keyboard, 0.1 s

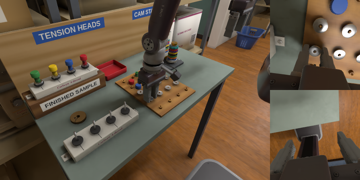R 423 243 718, 0 100 0, 74 0 67, 94. L 62 422 494, 0 100 0, 75 0 66, 27. Base. Camera 454, 0 62 78, 100 -1 0

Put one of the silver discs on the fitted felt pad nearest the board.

L> a3 r9 s3 x7
